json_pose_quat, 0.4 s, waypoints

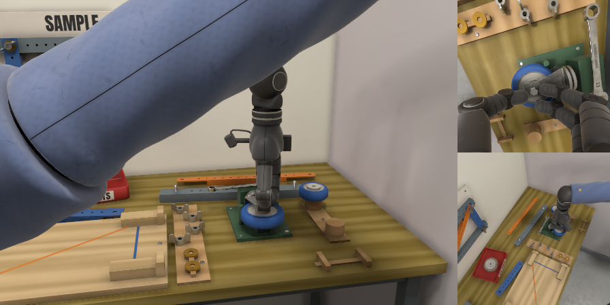R 408 -716 70, -1 0 -100, 89 -45 -1, 14, tips 0 -20 159, 15 19 161, -15 13 158. Base. Camera -316 -415 434, 91 -28 -30, -30 -95 -2
{"arm": {"position": [0.408, -0.716, 0.070], "rotation": [0.005, -0.851, -0.524, 0.005], "gripper": 0.014, "thumb": [0.000, -0.020, 0.159], "index": [0.015, 0.019, 0.161], "middle": [-0.015, 0.013, 0.158]}, "base": [0.000, 0.000, 0.000]}

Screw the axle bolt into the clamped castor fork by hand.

{"arm": {"position": [0.413, -0.717, 0.071], "rotation": [0.006, -0.580, -0.815, 0.002], "thumb": [0.000, -0.020, 0.158], "index": [0.015, 0.018, 0.160], "middle": [-0.015, 0.018, 0.160]}}
